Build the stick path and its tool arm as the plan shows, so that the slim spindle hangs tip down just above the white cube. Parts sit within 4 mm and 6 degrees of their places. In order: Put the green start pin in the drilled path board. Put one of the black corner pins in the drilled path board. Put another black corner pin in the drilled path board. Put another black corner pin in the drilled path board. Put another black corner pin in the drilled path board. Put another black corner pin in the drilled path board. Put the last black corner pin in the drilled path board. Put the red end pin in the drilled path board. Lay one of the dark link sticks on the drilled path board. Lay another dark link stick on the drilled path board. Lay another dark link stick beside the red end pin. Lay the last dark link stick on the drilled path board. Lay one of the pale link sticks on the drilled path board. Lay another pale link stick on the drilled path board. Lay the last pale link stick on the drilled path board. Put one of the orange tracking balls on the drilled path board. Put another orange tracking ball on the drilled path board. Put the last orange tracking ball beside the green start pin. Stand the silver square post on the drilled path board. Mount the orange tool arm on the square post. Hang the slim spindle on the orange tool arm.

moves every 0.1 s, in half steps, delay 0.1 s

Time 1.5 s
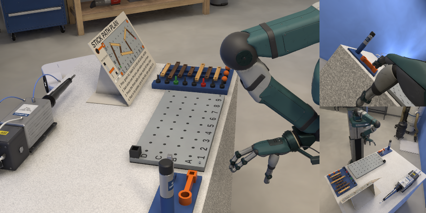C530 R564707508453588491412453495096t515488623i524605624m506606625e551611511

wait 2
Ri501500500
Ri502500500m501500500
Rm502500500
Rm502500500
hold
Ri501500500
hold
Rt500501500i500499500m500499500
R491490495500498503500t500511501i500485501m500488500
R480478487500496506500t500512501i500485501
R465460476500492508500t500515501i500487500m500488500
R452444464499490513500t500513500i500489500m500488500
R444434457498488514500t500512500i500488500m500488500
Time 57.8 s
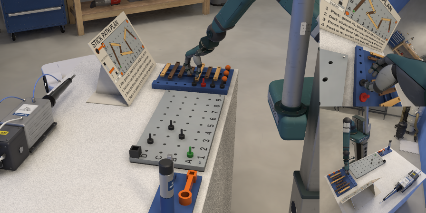C530 R532701673500600500438500578026t515526625i524568625m506568626e592586604

hold
hold
hold
R501514501
R503526500
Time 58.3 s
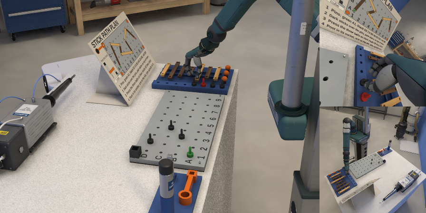C530 R532702673500600500438500578026t515526625i524568625m506568626e591586604

R503532500
R500532500
R500528500
R500522500
R501514501
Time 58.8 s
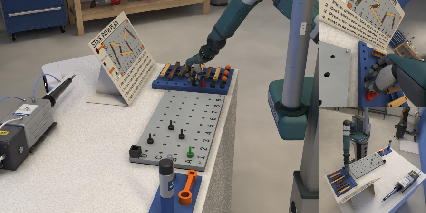C530 R532710673500600500438500578026t515526625i524568625m506568626e590591607

R501508501
hold
hold
Rt501506500i500496501m500494500
hold
Rt500506500i500495500m500494500
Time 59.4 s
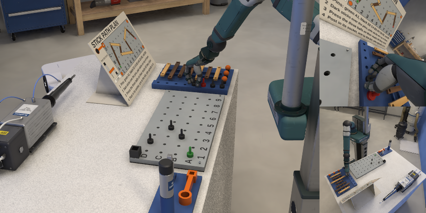C530 R532712673500600500438500578024t515527625i524567625m506567626e589592607

Rt500503500i500493500m500494500
Rt500500499i500493499m500499499
Rt500503499i500498499m500498499
Rt501514496i499496498m500495497
Rt502524492i498493497m499490496
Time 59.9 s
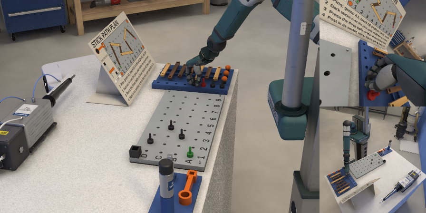C530 R532712673500600500438500578016t515529625i524560626m506561626e589592607

Rt502521493
Ri498491497
hold
Ri498490497
Rt502520494m500490496
R501496499t502521493
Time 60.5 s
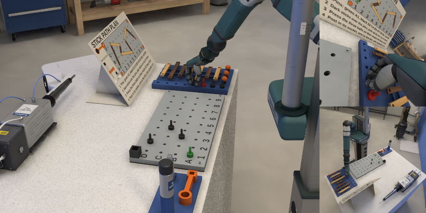C530 R532712673500600500438500578013t515533624i524561625m506561625e589592607

R501480499i498489496m500489495
R501458496t502521492
R501438479500498500500t502522492i498488496
R502434456500494500500
R504446430500492500500t503524491m499488495
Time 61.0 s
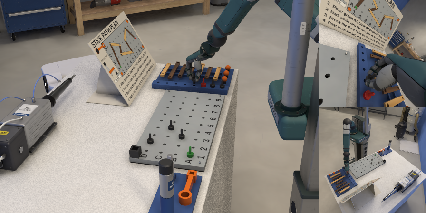C530 R533704671500600500438500578013t515533624i524561626m506561625e591587604

R506466408500490500500t503526490i498487495m499487494
R506482396500488500500
R507492392500486500500t503525490
R505498391499486499500
R505502391499484499500
